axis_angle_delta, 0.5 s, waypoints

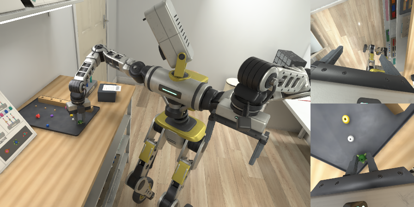R 298 -409 28, 0 0 -100, -95 31 -1, 27. L 385 348 374, 0 0 -100, 0 -100 0, 110. Base. Camera 859 404 742, -72 -46 -52, -58 81 10

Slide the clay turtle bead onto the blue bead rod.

right position: -5.0 -5.0 6.9; rotation: 0.02 0.04 -1.00 8.4; gripper: 2.2
left position: 0.0 0.0 0.0
base: 0.0 0.0 0.0
